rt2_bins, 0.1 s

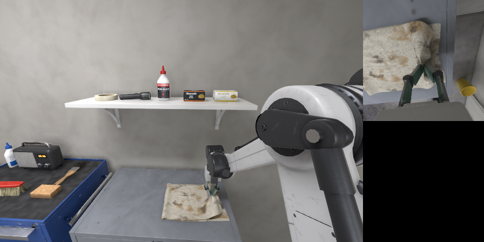R 662 76 94, 0 0 -100, 2 -100 0, 4. Base. Head 3 18. Camera 73 205 691, 95 5 -31, 5 -100 0

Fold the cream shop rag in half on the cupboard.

0 128 131 134 128 128 128 255 128 128 128 128 128
